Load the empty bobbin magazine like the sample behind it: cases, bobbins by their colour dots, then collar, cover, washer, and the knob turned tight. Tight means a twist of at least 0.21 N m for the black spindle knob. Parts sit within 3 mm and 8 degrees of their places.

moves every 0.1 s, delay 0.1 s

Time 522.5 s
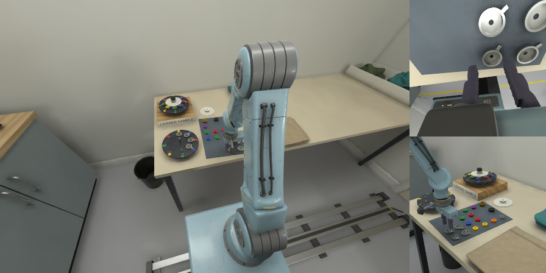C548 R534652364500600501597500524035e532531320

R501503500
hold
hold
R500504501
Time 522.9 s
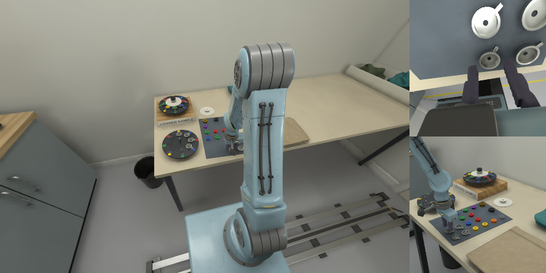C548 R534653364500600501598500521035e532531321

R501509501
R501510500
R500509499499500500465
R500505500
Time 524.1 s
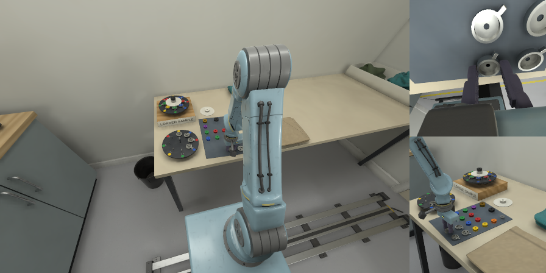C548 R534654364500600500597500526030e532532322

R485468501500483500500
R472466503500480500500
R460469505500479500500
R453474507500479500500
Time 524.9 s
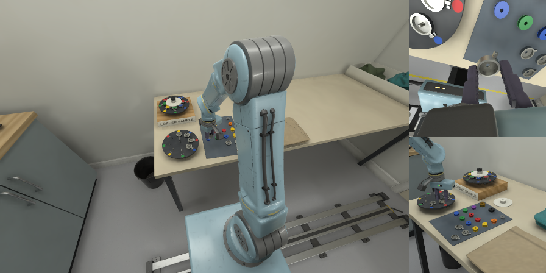C548 R501633369500600500566500575030e523527311

R447497510500480500500
R448500510500480500500
R447503509500480500500
R448508509500480500500
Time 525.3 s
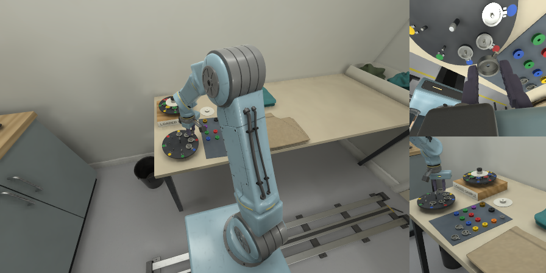C548 R477633373501600500540500592030e513533317

R451512509500481501500
R458516508500480501500
R468518506500480500500
R482519504500480500500
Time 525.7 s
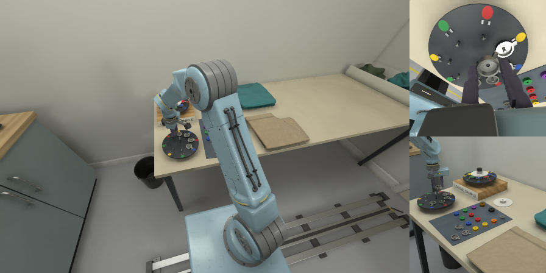C548 R459639376501600500511500599030e504542325

R492516502500482501500
R499509501501489501500
R500503500501496500500
hold
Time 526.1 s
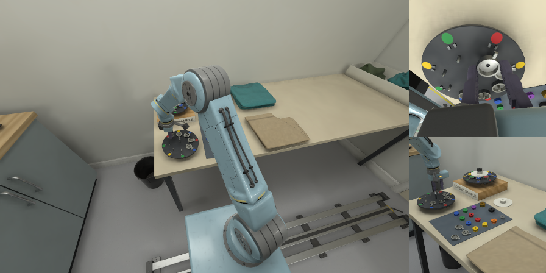C548 R457644377500600500494500600030e503545328

hold
R500503500
R500505500
R500508500
R501509500
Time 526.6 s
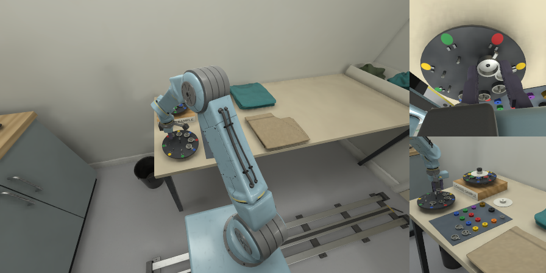C548 R457645377500600500494500600030e503545328

R500510501
R500508501
R500505500
hold
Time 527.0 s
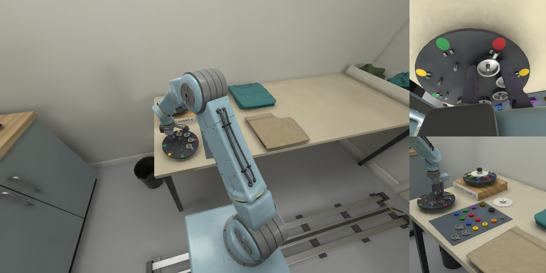C548 R457649377500600500494500600030e502547330

hold
hold
R500500500500500500510
R500500500500500500505
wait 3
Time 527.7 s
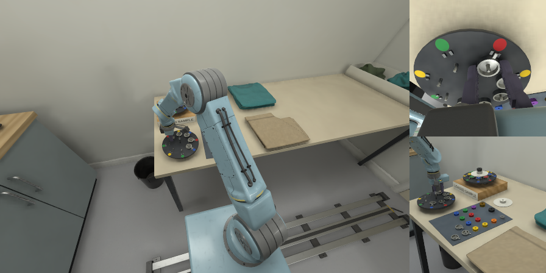C548 R457649377500600500494500600034e502547330

hold
R500496500
R501488499500499500500
R506480499500498500500
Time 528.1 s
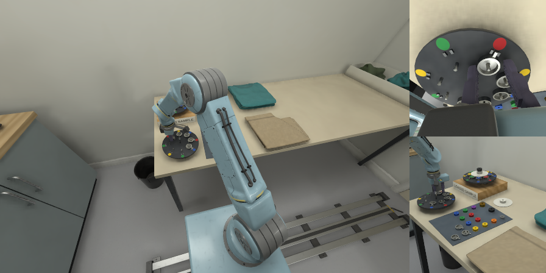C548 R457647377500600500493500600035e503546329

R516474499500496500500
R529473499500495500500
R542476498500495500500
R551482498500495500500
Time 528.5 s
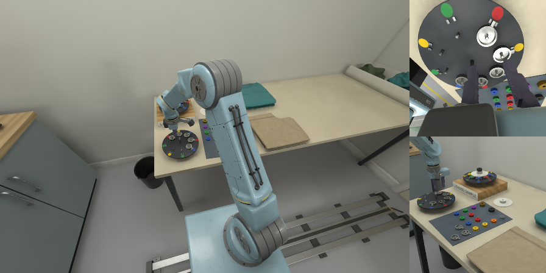C548 R469636376500600501487499599035e512538324

R556488498499495500500
R554494498499495500500
R554497498500495500500
R556500498500495500500
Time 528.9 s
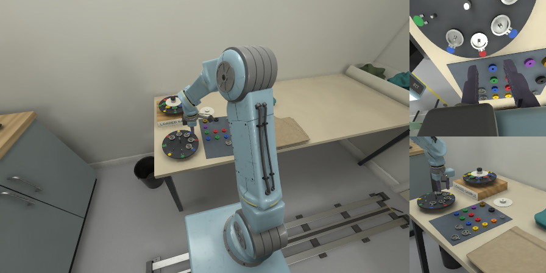C548 R493633375500600500479499598035e526531319

R556503498500495499500
R556507498500495499500
R555511498500495500500
R552517499499495500500
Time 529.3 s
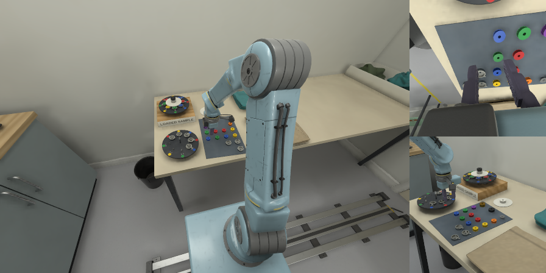C548 R517635375500600501472499596035e538528317

R551522499499495500500
R542526498500495500500
R532529499500494499500
R520527500500494499500
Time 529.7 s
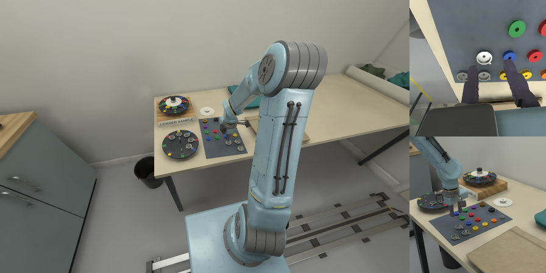C548 R535646374500600500464500593035e546532322

R511522500500495500500
R504514500500496500500
R500506500
R500501500
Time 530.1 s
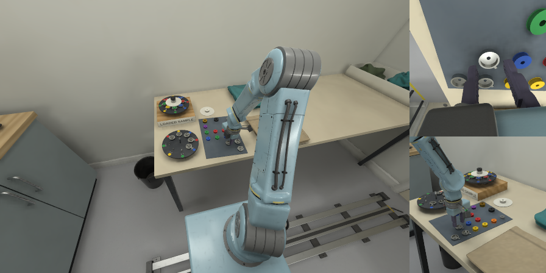C548 R538653374500600499458500591035e548535327

hold
hold
R500504501501501500500
R500508501501502500500
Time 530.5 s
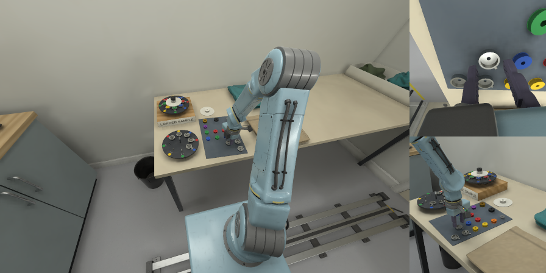C548 R539654374500600500459500591035e548535327

R500510500
R500509500500500500465
R500505500500500500500
hold
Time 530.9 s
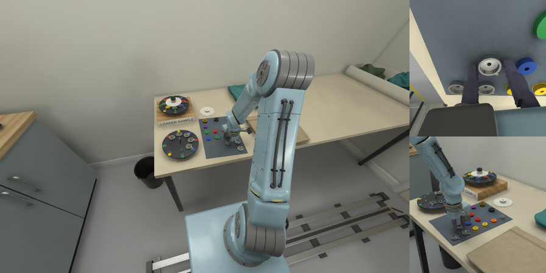C548 R538657374500600500460500592031e548537329

hold
hold
hold
R500499500500501500500
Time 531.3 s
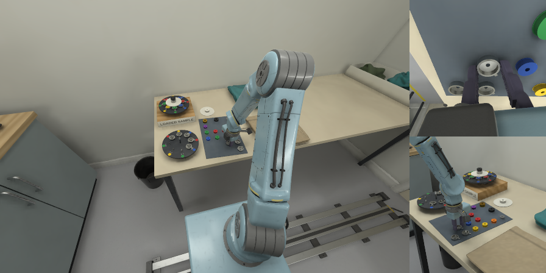C548 R538657374500600500460500592030e548537330

R499493500500504500500
R496486499500509500500
R488481496500520500500
R477479494500530500500
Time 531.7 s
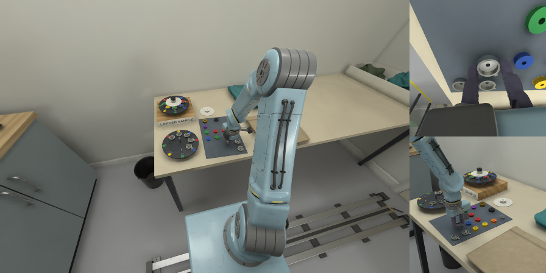C548 R536652373500600500476500597030e545534326

R464481491500534500500e467488481
R456484488500534500500
R450487487500535500500
R451491488500535500500
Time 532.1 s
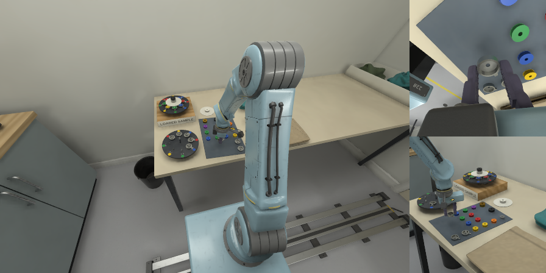C548 R518644369500600500526500596030e531529318

R449493489500535501500
R448495489500535501500
R450497489500535500500
R449498490499535500500
